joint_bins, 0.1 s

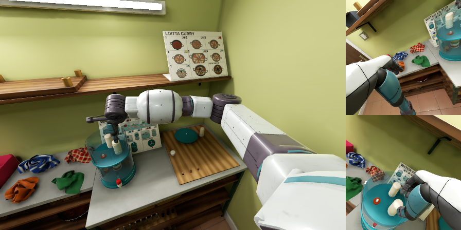R joints 89 40 -82 108 49 -78 77, 723 -75 314, 2 9 -100, 100 -10 1, 40, tips 21 28 153, 34 88 154, 9 88 154. L joints 22 64 -8 129 50 -81 38, 549 371 287, 0 0 -100, -100 0 0, 119, tips 21 13 152, 30 -130 154, 6 -130 154. Torso joints 557. Base. Head -33 31. Camera 118 -51 761, 72 -47 -52, -55 -84 0

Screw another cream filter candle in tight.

128 128 128 128 128 128 128 102 128 128 128 128 128 128 128 128 128 128 128 128 128 128 128 128 255 128 128 128 128 128 128 128 128 128 128 128 128 128 128 128
